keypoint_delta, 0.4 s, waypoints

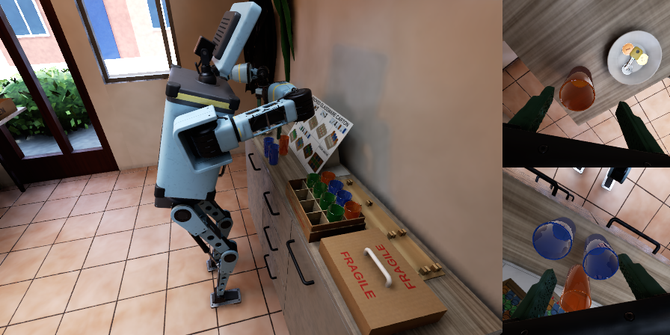R 81 550 1119, 0 100 1, -82 0 58, 82. L 61 547 1532, 0 100 0, -56 0 -83, 82. Base. Camera 689, -2 56 83, 100 3 0

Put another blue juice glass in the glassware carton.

R500500499500500501500500501 L500500499 B500522500
